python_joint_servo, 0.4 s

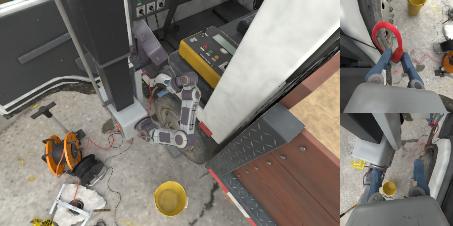R joints 159 49 75 94 -12 -102 141, 185 -135 1221, -32 55 -77, 86 50 0, 72. L joints 146 84 63 133 70 -43 46, 272 224 919, 4 -61 -79, -94 24 -23, 18. Torso joints 335. Base. Camera -185 -554 1988, 35 33 -88, 79 -61 9
right.servo_j([2.777, 0.858, 1.308, 1.640, -0.211, -1.774, 2.462])
right.gripper.move(0.072)
left.servo_j([2.541, 1.472, 1.092, 2.317, 1.228, -0.756, 0.811])
left.gripper.move(0.018)
torso.move(0.335)
base.move(0.000, 0.000, 0.000)

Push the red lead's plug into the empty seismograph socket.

right.servo_j([2.776, 0.856, 1.309, 1.637, -0.211, -1.776, 2.462])
left.servo_j([2.711, 1.372, 1.299, 2.172, 1.237, -0.942, 1.269])
left.gripper.move(0.000)
